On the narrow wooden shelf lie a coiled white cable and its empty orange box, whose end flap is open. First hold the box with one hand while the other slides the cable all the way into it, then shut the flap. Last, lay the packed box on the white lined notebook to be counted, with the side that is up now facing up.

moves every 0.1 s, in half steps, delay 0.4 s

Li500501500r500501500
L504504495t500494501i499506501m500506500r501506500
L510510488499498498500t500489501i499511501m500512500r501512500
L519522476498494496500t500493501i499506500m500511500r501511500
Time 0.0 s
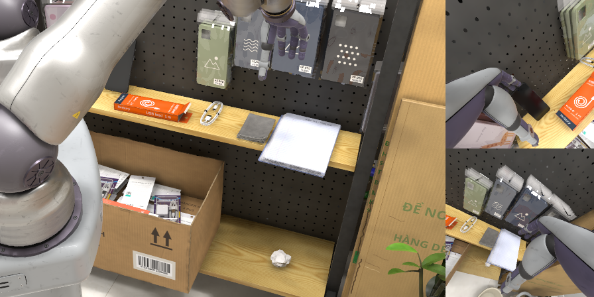C535 R537626522501600500548500588106t516488636i528615637m505616638r482616634 L433653603500600501451500413106t517512636i528385637m506384638r482384634

L529534465496490493500t500495500i500504500m500505500r500505500
L538542455495490491500t500499500i500499500m500499500r500502500
L545550447495488491500t500492501i500504501m500502500
L545550447497488490500t500499500i500502500m500502500
L546552446497488490500t500495500i500502500
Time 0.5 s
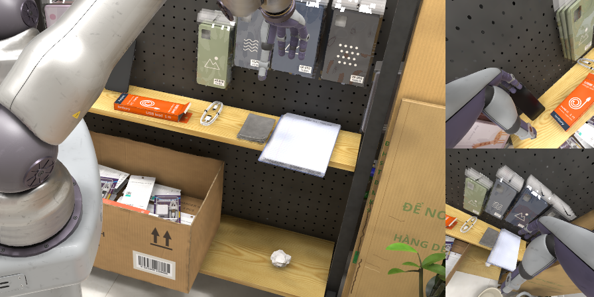C535 R537626522501600500548500588106t516488636i528615637m506616638r482616634 L438657599503600499455500411091t517503637i527395638m505396638r483396634

L543552453495488491500t500488500i500506500m500504500
L539552463496490493500t500501500i500499500m500501500
L531550481497492495500t500506499i500499499m500499500
L525552500498496496500
L516548517498498496500
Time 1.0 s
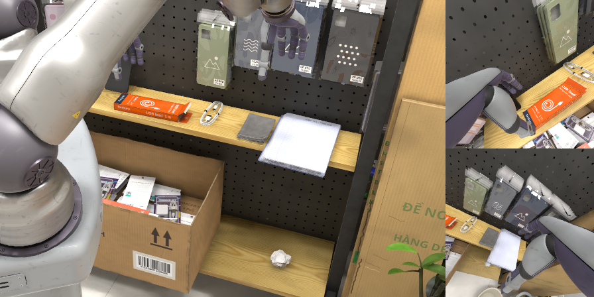C535 R537626522501600500548500588106t516488636i528615637m506616638r482616634 L450671584512599496466500406079t517494637i527399639m505398638r483397634

L511544526t500501500
L508534523500500500500
L505524518
L503514510
hold
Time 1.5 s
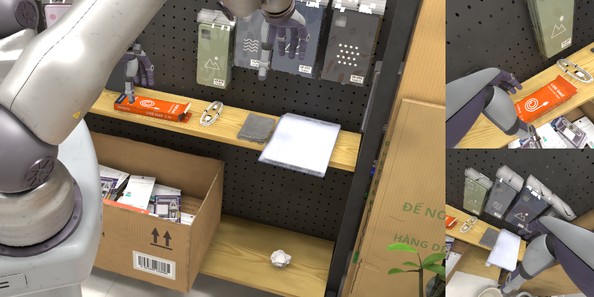C535 R537626522501600500548499588106t516488636i528615637m505616638r482616634 L456684585515599495470500405086t517500637i527398638m506397638r483397634

L500500500
hold
Lt500499500i500503500
L500504500t500495500i499507500m500505500r500505500
L501512497i499507500
L501522497t500495500i499507500m500505500r500505500
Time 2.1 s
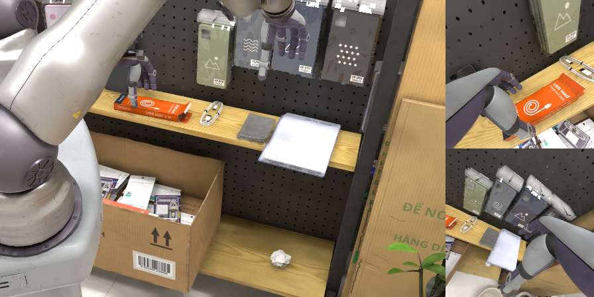C535 R537626522501600500548500588106t516488636i528615637m506616638r482616634 L457688587515599495469500405086t517500637i527398638m506397638r483397634

L501526497t500495500i499506500m500505500r500505500
L499524498t500495500i499506500m500505500r500505500
L499518498t500495500i499506500m500505500r500505500
L500510500t500495500i499505500m500505500r500505500
Lt500495500i500505500m500505500r500505500
Lt500495500i500504500m500505500r500505500
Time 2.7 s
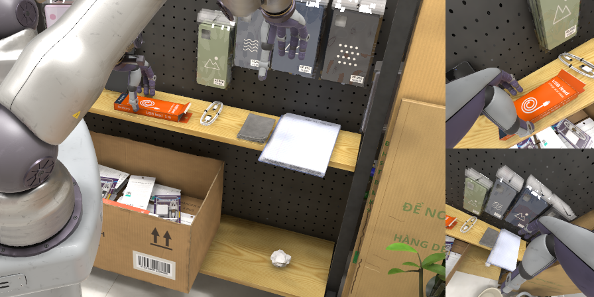C535 R537626522501600500548500588106t516488636i528615637m506616638r482616634 L457693587515599495469500405070t517493637i526409638m506405638r484404634

Lt500501500i500499500m500505500r500505500
Lm500505500r500505500
Lm500505500r500505500
Lm500505500r500505500
Lm500505500r500505500
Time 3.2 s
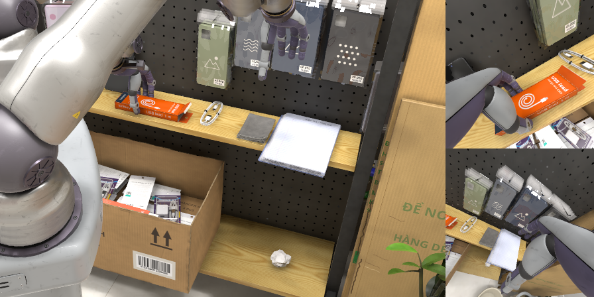C535 R537626522501600500548500588106t516488636i528615637m505616638r482616634 L457694587515599495469500405059t516488637i526414638m506412638r485412634

Lt500496500i500501500m500500499r500501500
Lt500490500i500503500m500500499r500501500
Lt500486499i500506499m500501499
Lm500503499
Li500506500m500505500r500503499
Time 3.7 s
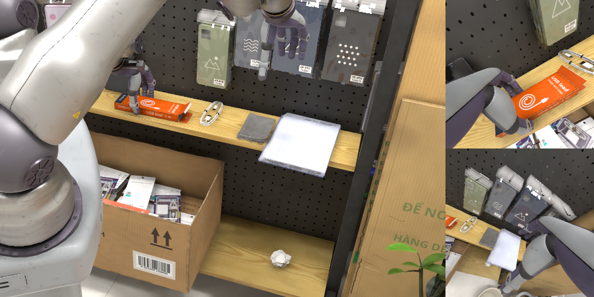C535 R537626522501600500548500588106t516488636i528615637m506616638r482616634 L457694587515599495469500405059t517491637i526413638m506417638r485418634

Lt499489499
hold
hold
L497502499500502500500
L493502499
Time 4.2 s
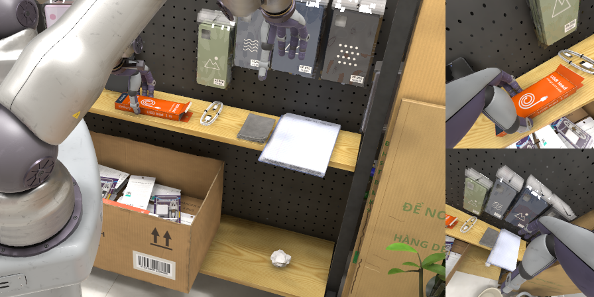C535 R537626522501600500548500588106t516488636i528615637m505616638r482616634 L457694587515599495469500405055t518487637i526415638m506416638r485417634

L488502499
L484502499500502500500
L481502499
L484502499498502501500
L491502500498502501500
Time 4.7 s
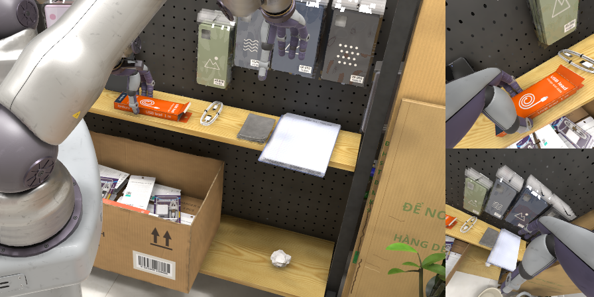C535 R537626522501600500548500588106t516488636i528615637m506616638r482616634 L456694587515599495468500405055t517487637i526415638m506416638r485417634

hold
hold
Lt499492499i500503499m500503499r500501500
Lt500498500i500501500m500501500
Lt500501500i500499500m500499500r500499500
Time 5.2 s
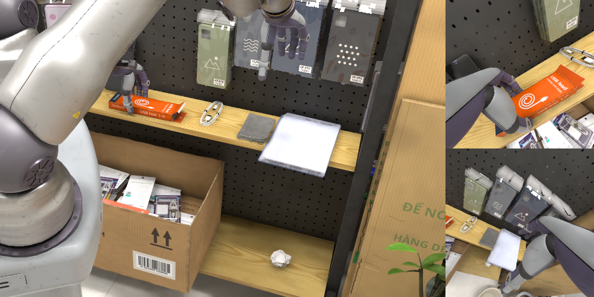C535 R537626522501600500548500588106t516488636i528615637m505616638r482616634 L453694587515599495467500406055t517487637i526415638m505416638r485417634

Lt500501500i500498500m500498500r500498500
Lt500501500i500498500m500497500r500498500
Lt500502500i500497500m500497500r500497500
Lt500505500i501493500m500490500r499492500
Lt500505500i501492500m500487500r499490500
Lt499502500m500487500
L500500500t499499500i500498500
L500498500
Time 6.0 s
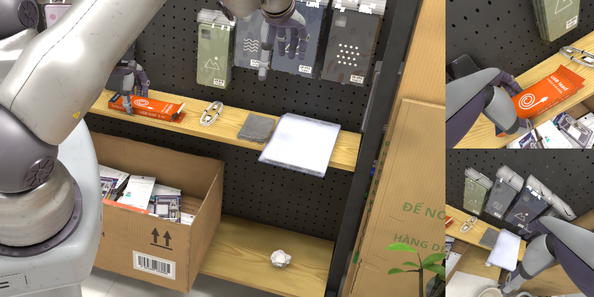C535 R537626522501600500548500588106t516488636i528615637m506616638r482616634 L453694587515599495467500406061t517491637i526412638m505414637r485414634

L500490500m500499501
L500478500t500499500m500504500
L500464500m500505500
L500458500
L500462500
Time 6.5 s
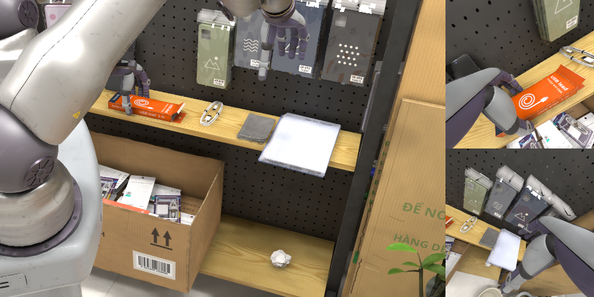C535 R537626522501600500548500588106t516488636i528615637m506616638r482616634 L453694587515599495467500406074t517493637i526405638m506400637r484405634

L500474500
L500488500
hold
hold
hold
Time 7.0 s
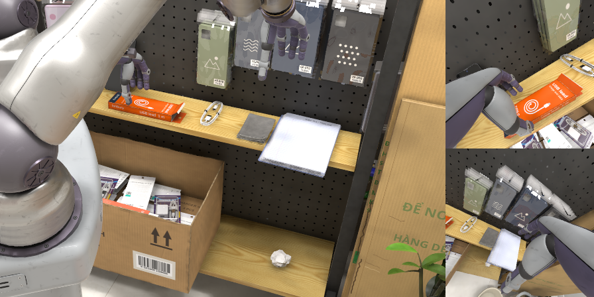C535 R537626522501600500548500588106t516488636i528615637m506616638r482616634 L453685587515599495467500406071t517492637i526405638m505404638r484405634

L500500500t500502501i500496501m500506499r500501500
Lt500509501i501490501m500519496r501513499
Lt500515500i501485500m500544480r504544484
Lt500516498i501486499m500549465r504554468
Lm500533472r503544460
Li500496499m500513485r501521471
Lm500505492
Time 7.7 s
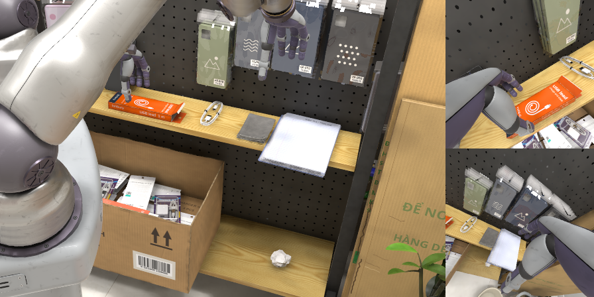C535 R537626522501600500548500588106t516488636i528615637m505616638r482616634 L453684587515599495467500406074t516499638i527397639m505419635r485415633

Lr500502494
L502500499t500493501i500503501
L505500497503506501500t500487501i499509501
L512500496504512500500t500485501i499511501
L520498492505518502500t500488500i499510500
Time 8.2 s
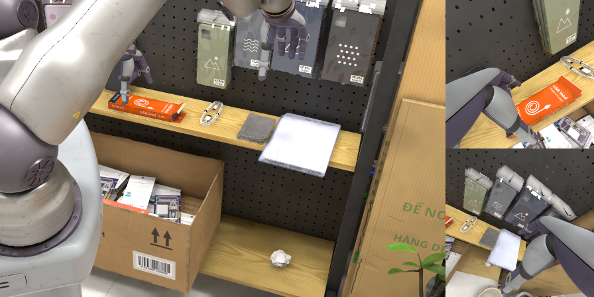C535 R537626522501600500548500588106t516488636i528615637m506616638r482616634 L453684587515599495467500406071t516512636i528386637m506463601r489469590

L529498487509524504500t500491495i499509499
L535498484512530505500t501490488i499509497
L536498483512534505500t500489481i499510489
L538496482512534505500t500494487i499512479
L539498484514534504500t499496492i500505490
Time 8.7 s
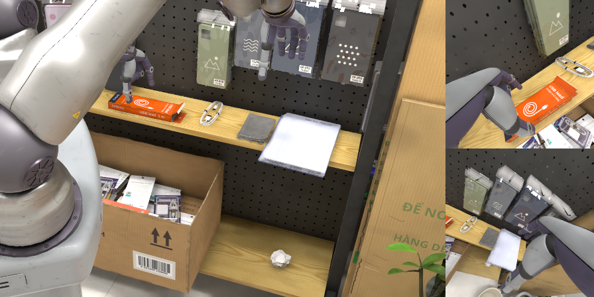C535 R537626522501600500548500588106t516488636i528615637m505616638r482616634 L456684585513599497457503410047t517494637i527399639m505464599r489469588

L539498484514534504500i500504490
L538498482512534505500t500498499i500501500m500500499
L538496482512536505500t501496499i500504499m500501496r500501496
L536498483512534505500t500499500i500501500m500501500r500501500
L539498484514534504500t500501500i500500496m500500501r500500501
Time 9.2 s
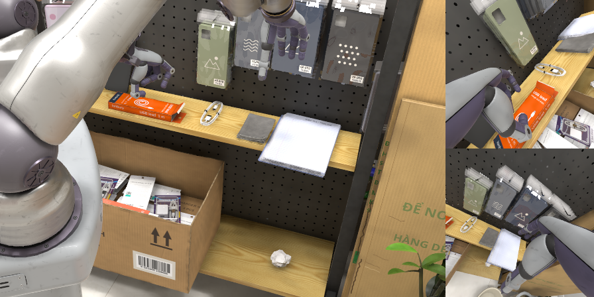C535 R537626522501600500548500588106t516488636i528615637m505616638r482616634 L466683581508599506431510429026t517481618i526414622m505464599r489469588

L540500486514534504500i500499496
L540504490512534505500i500500497
L543508496512534505500t500501500
L545514504512534505500
L547522512512534505500
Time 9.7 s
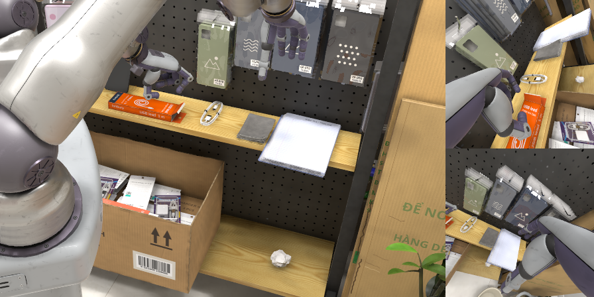C535 R537626522501600500548500588106t516488636i528615637m506616638r482616634 L477682577506598516411513457023t517480617i526416618m506464598r489470588

L549524515512534505500
L550524517514534504500
L547524516514534504500
L547524516512534505500
L543522513511532503500
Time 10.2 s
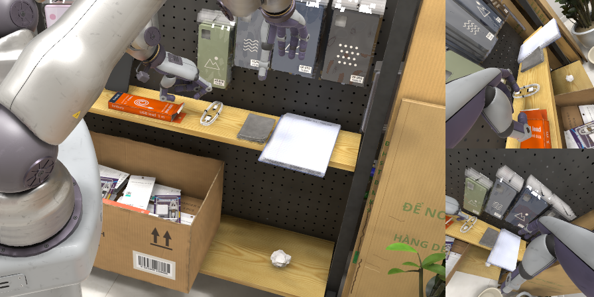C535 R537626522501600500548500588106t516488636i528615637m506616638r482616634 L489686578508596525401511489024t517481617i526417616m506464598r489469588

L539520514508528503500
L527516508506520503500
L516508505505510502500
L508504503502506499500
hold
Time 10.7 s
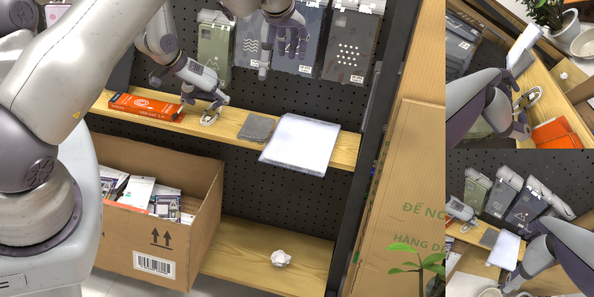C535 R537626522501600500548499588106t516488636i528615637m505616638r482616634 L502692582513593533403506522024t517481617i526417616m505464598r489469588

L500500500500500500500
hold
hold
hold
L501504497
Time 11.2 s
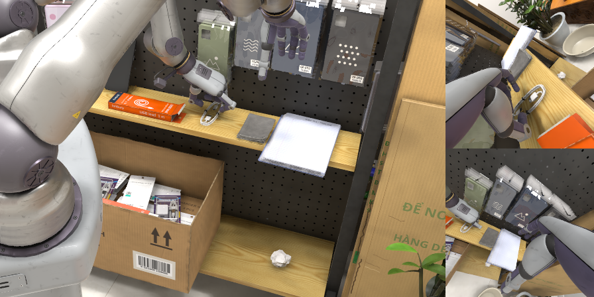C535 R537626522501600500548500588106t516488636i528615637m506616638r482616634 L506694584514593535405504530024t517481617i526417616m506464598r489469588

L502508495500502500500
L502510495
L502510499
L500510500
L500510500
L500510500
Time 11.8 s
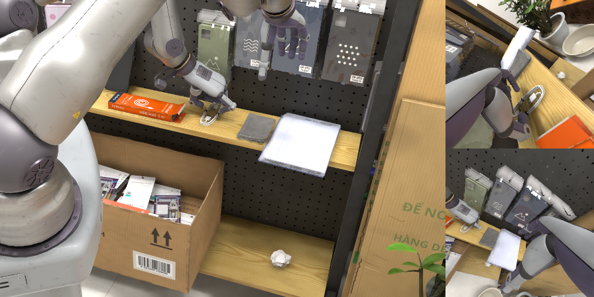C535 R537626522501600500548500588106t516488636i528615637m505616638r482616634 L506695583515593535405504530024t517481617i526417616m505464598r489469588

L500510500
L500510500
L501510502
L500510500
L500500500
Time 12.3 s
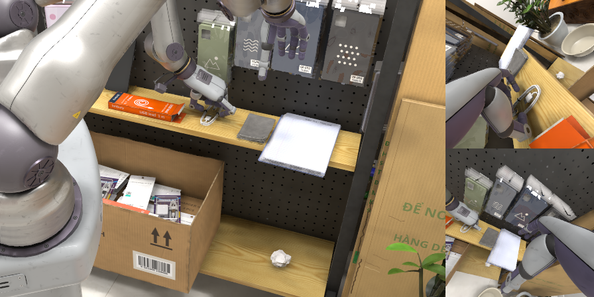C535 R537626522501600500548500588106t516488636i528615637m506616638r482616634 L506698583514593535405504530024t517481617i526417616m506464598r489469588

Li500499501
L500500500
hold
hold
hold
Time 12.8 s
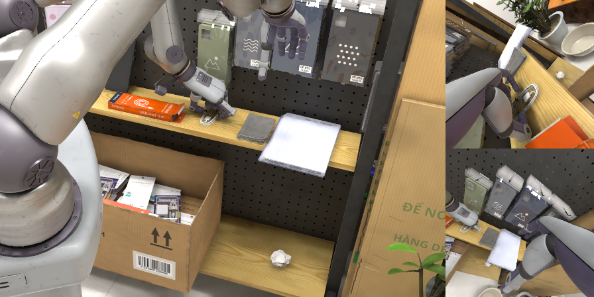C535 R537626522501600500548500588106t516488636i528615637m505616638r482616634 L506699583515593535405504530024t517481617i526417616m505464598r489469588

L500502500t500495498i500505498
L500504500
Lt500495498
L498502501t500496498i499505500
L498502501t500496498
L498504501t501500500i500501500
Lt500498500i500502499m500500499r500500499
Li500503498m500502496r500501495
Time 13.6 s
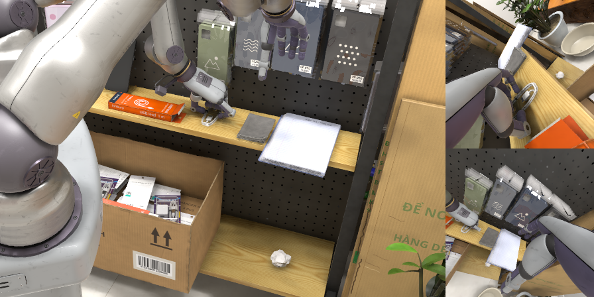C535 R537626522501600500548500588106t516488636i528615637m505616638r482616634 L506699583515593535405504530016t517476615i526421614m505464598r489469588

Lt500497500m500502495
L500502500t501496499i500503499m500502495r500501495
Lm500502495r500501495
L503502496499496498500
L504502491497488499500m500501496r500501496
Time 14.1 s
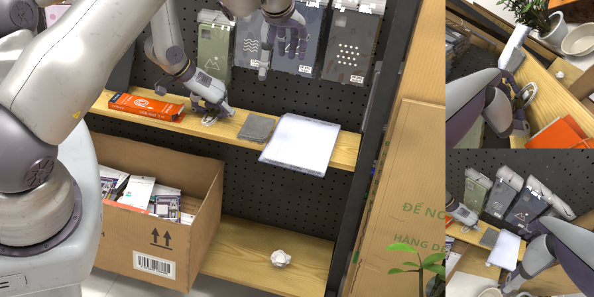C535 R537626522501600500548500588106t516488636i528615637m506616638r482616634 L506700583515593535405504530014t516475614i526423614m505465596r489470585

L506502486495480498500
L509504482492472497500
L506504481492468497500
L504502482492466497500i500504499m500500498r500500499
L501502484491464496500t502496499m500500497r500500497
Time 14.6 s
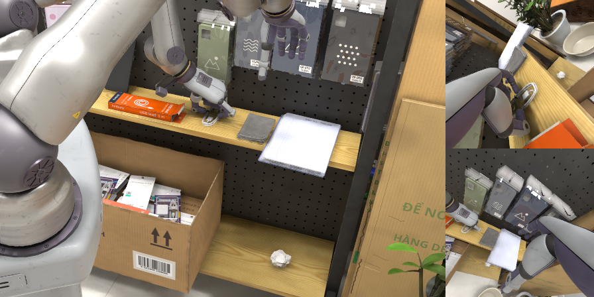C535 R537626522501600500548500588106t516488636i528615637m505616638r482616634 L507700582513593534403505524012t516474614i526423614m506467589r489471578

L501502486491466496500t502495499i500505498m500500496r500500496
L499502485492466497500m500501496r500500496
L499502485492466497500m500501496r500500497
L499504485491466496500
L498504488491466496500
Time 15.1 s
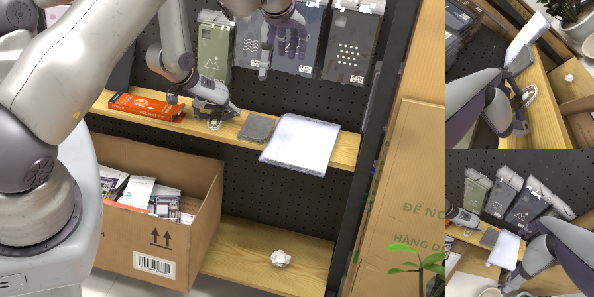C535 R537626522501600500548500588106t516488636i528615637m506616638r482616634 L507700577507595529401509493012t516474614i525423614m506467586r489472575

L499504489490466498500
L499504494490466498500i500505499m500500498r500500499
L500504496492466497500
L498504496492464497500
L498504496489466497500
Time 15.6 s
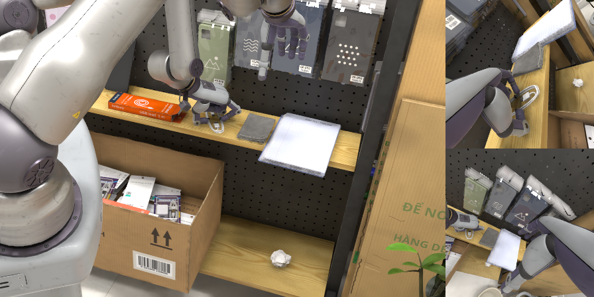C535 R537626522501600500548500588106t516488636i528615637m506616638r482616634 L507700574502598522408511462011t516473614i525424613m506468581r489472572

L498504496489466497500
L498504496490464498500
L500504496492466497500
L500504496492466497500
L498504496490466498500
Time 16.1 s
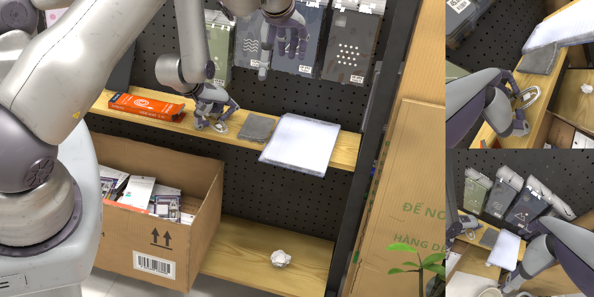C535 R537626522501600500548500588106t516488636i528615637m505616638r482616634 L507700572500599513425509434011t517474614i525424613m505468579r489472571

L498504496489466497500
L498504496489466497500
L500504496490466498500
L500506496490468498500
L498506496493476499500
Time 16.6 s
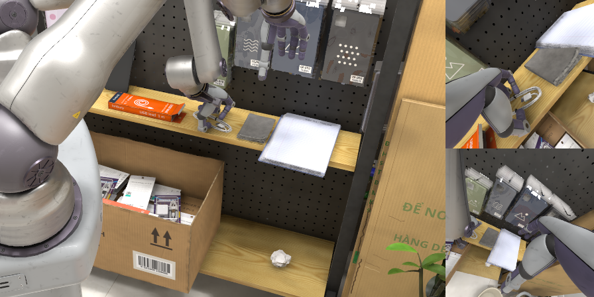C535 R537626522501600500548500588106t516488636i528615637m506616638r482616634 L506700571500600505450504414011t517474615i525424613m506468579r489472571

L499504498493484499500
L499504498496490500500
hold
hold
L496504500491500505500
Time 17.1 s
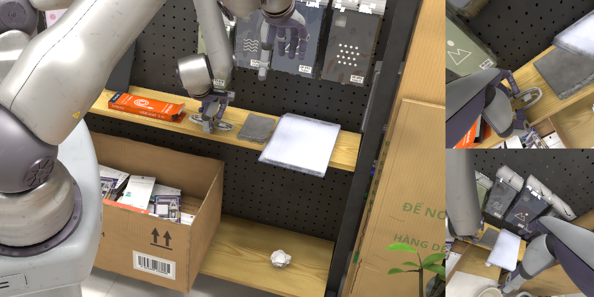C535 R537626522501600500548500588106t516488636i528615637m505616638r482616634 L507700570503600498475499403011t517474615i525425613m506468579r489472571

L496502500483498507500
L495500498475496509500
L495500498471496509500t500493498m500500499
L491500500474498507500
L488500502482498505500
